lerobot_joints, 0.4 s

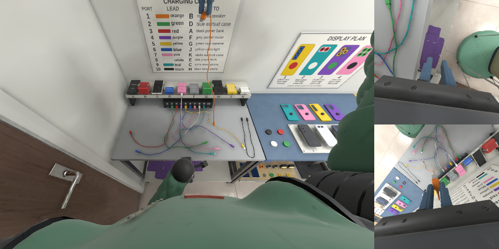R joints 110 45 -81 113 112 -105 -69, 643 -157 1427, 1 0 -100, 64 77 0, 15. L joints -13 11 -49 137 -8 -101 -51, 335 -61 845, 28 -18 -94, -95 10 -30, 21. Torso joints 802. Base. Head -9 54. Camera 130 -15 1551, 57 -9 -82, -16 -99 0
{"right_j1.pos": 110.2, "right_j2.pos": 44.9, "right_j3.pos": -81.5, "right_j4.pos": 112.8, "right_j5.pos": 111.9, "right_j6.pos": -104.9, "right_j7.pos": -68.7, "right_grip.pos": 14, "left_j1.pos": -12.8, "left_j2.pos": 10.8, "left_j3.pos": -49.2, "left_j4.pos": 136.8, "left_j5.pos": -8.4, "left_j6.pos": -101.3, "left_j7.pos": -50.9, "left_grip.pos": 19, "t1.pos": 802.0, "forward.pos": 0.0, "left.pos": 0.0, "turn_left.pos": 0.0, "pan.pos": -9.4, "tilt.pos": 54.3}

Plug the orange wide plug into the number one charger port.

{"right_j1.pos": 110.0, "right_j2.pos": 44.1, "right_j3.pos": -81.5, "right_j4.pos": 112.1, "right_j5.pos": 111.6, "right_j6.pos": -104.8, "right_j7.pos": -68.7, "right_grip.pos": 0, "left_j1.pos": -12.8, "left_j2.pos": 10.8, "left_j3.pos": -49.2, "left_j4.pos": 136.8, "left_j5.pos": -8.4, "left_j6.pos": -101.3, "left_j7.pos": -50.9, "left_grip.pos": 19, "t1.pos": 802.0, "forward.pos": 0.1, "left.pos": 0.0, "turn_left.pos": 0.0, "pan.pos": -9.3, "tilt.pos": 54.3}
